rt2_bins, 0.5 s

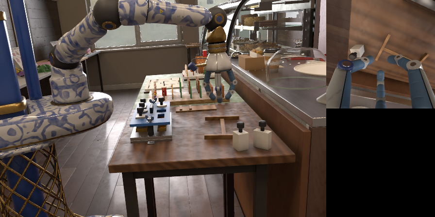R 473 -409 156, 3 -2 -100, 65 76 0, 37, tips 0 -26 146, 23 13 146, -23 13 146. Base. Camera -132 -1203 411, 42 86 -27, 89 -46 -7

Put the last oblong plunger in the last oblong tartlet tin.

0 142 70 106 127 127 127 190 128 128 128 128 128 128 128 128 128 128 128 128
